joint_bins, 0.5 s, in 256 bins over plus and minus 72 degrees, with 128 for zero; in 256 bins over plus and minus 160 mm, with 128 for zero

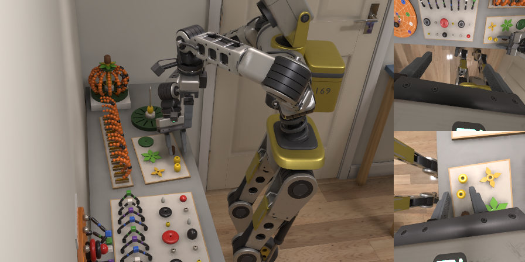R joints 49 32 -75 99 -104 69 -51, 357 -20 69, -17 44 -88, 94 35 0, 41. L joints -22 132 44 119 130 -83 50, 336 225 408, 0 0 -100, 0 -100 0, 110. Torso joints 455. Base. Camera 373 1330 1160, -5 -80 -60, -100 2 5

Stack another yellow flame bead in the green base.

123 125 125 118 125 122 121 95 128 128 128 128 128 128 128 255 128 128 128 128
